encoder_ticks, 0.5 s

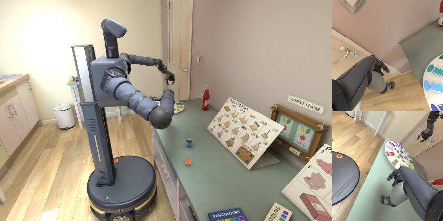R joints 64 47 -84 128 76 -54 -14, 337 -45 66, 0 0 -100, -3 100 0, 34, tips 15 13 124, 15 80 125, 6 43 74, -10 40 66, -21 39 60. L joints 72 97 -78 117 62 -56 49, 450 486 148, 0 0 -100, -95 -32 0, 19, tips 16 -23 125, 15 -70 126, 7 -43 74, -10 -40 66, -21 -39 60. Torso joints 575. Base. Camera 242 -1135 604, 9 91 -41, 99 -11 -2
2777,2579,1089,3510,2913,1430,1894,34,15,13,124,15,80,125,6,43,74,-10,40,66,-21,39,60,2862,3155,1157,3382,2749,1413,2609,19,16,-23,125,15,-70,126,7,-43,74,-10,-40,66,-21,-39,60,575,0,0,2048

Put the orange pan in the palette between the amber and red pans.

2748,2827,1136,3489,3107,1463,1621,34,15,14,124,15,81,125,6,43,74,-10,40,65,-21,39,60,2862,3154,1157,3382,2748,1413,2609,19,16,-23,125,15,-70,126,6,-43,74,-10,-40,66,-21,-39,60,575,0,0,2048
